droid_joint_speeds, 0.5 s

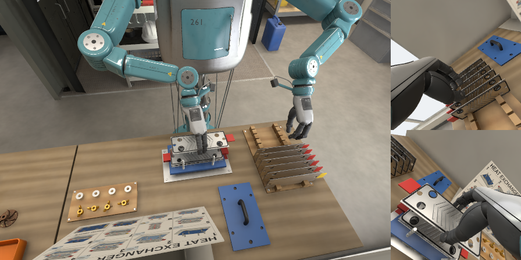R joints 68 31 -93 104 25 -72 84, 486 -89 149, 5 2 -100, 100 4 5, 71, tips 15 4 125, 24 90 126, 7 90 125. L joints 65 55 -86 107 29 -56 76, 511 242 167, 9 -7 -99, -99 -5 -9, 13, tips 15 -33 124, 24 -60 125, 6 -61 125. Torso joints 459. Base. Camera 885 -176 733, -61 11 -79, 16 99 2

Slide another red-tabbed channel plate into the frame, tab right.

[-0.03, 0.02, 0.00, -0.05, 0.05, 0.04, -0.02, 0.42, 0.000, 0.000, 0.000, 0.000, 0.000, 0.000, 0.000, 0.000, 0.000, -0.38, 0.00, -0.01, -0.11, -0.80, 0.17, 0.35, 0.87, 0.000, 0.000, 0.000, 0.000, 0.000, 0.000, 0.000, 0.000, 0.000, 0.000, 0.000, 0.000, 0.000]
